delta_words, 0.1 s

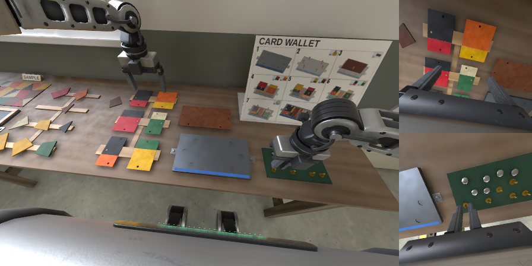R 247 392 164, 0 100 0, 99 0 -10, 15. L -192 310 439, 0 100 0, 99 0 -11, 106. Base. Head 5 54. Camera 434, 0 81 59, 100 0 0

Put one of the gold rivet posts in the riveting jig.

R right 0 L right 0 tipaway 0 B500500500 E499500
